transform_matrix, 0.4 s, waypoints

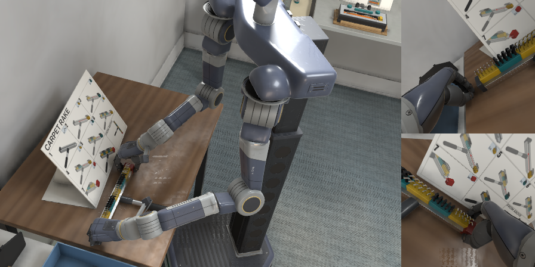R 419 -45 16, 0 1 -100, 91 -42 0, 30, tips 11 24 124, 24 69 125, 6 69 125, -11 43 56, -22 41 51. L 547 232 18, 27 -13 -96, -86 41 -30, 0, tips 15 -42 124, 23 -51 125, 6 -50 125, -10 -41 60, -22 -41 55. Base. Camera 525 1011 1238, -24 -68 -69, -97 24 10
right matrix: 0.415 0.910 -0.002 0.419 0.910 -0.415 0.007 -0.045 0.005 -0.005 -1.000 0.016; gripper: 0.030; thumb: 0.011 0.024 0.124; index: 0.024 0.069 0.125; middle: 0.006 0.069 0.125; ring: -0.011 0.043 0.056; little: -0.022 0.041 0.051
left matrix: -0.430 -0.863 0.266 0.547 -0.903 0.410 -0.129 0.232 0.002 -0.296 -0.955 0.018; gripper: 0.000; thumb: 0.015 -0.042 0.124; index: 0.023 -0.051 0.125; middle: 0.006 -0.050 0.125; ring: -0.010 -0.041 0.060; little: -0.022 -0.041 0.055
base: 0.000 0.000 0.000

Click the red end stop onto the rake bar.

right matrix: 0.415 0.910 -0.001 0.418 0.910 -0.415 0.005 -0.048 0.004 -0.004 -1.000 0.016; gripper: 0.018; thumb: 0.010 0.023 0.124; index: 0.025 0.070 0.125; ring: -0.011 0.043 0.055; little: -0.021 0.041 0.052
left matrix: -0.429 -0.863 0.267 0.547 -0.903 0.410 -0.127 0.233 0.000 -0.295 -0.955 0.018; thumb: 0.015 -0.046 0.123; index: 0.023 -0.050 0.124; middle: 0.006 -0.049 0.125; ring: -0.011 -0.041 0.060; little: -0.021 -0.040 0.054
